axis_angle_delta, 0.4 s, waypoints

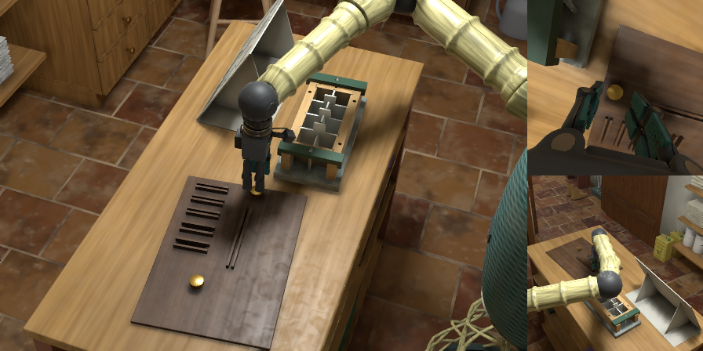R 738 -64 77, 0 0 -100, -10 99 0, 48. Camera 344 1178 1415, 20 -67 -72, -95 -31 2

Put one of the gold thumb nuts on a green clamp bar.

position: -0.2 -0.1 -4.3; rotation: 0.69 -0.72 0.03 0.4
